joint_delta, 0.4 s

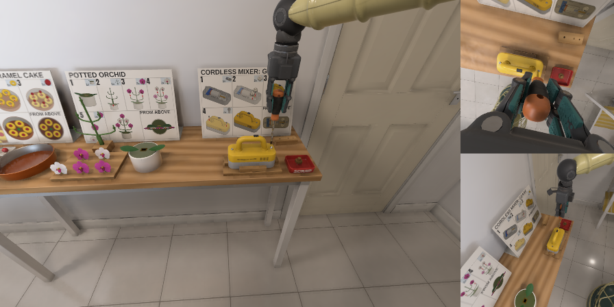R joints 141 20 49 91 -42 -75 41, 748 -41 253, 1 1 -100, 12 -99 -1, 30. Torso joints 504. Camera 136 13 515, 78 12 -61, 16 -99 0

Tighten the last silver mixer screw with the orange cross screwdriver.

R462530563500448463202491 T499
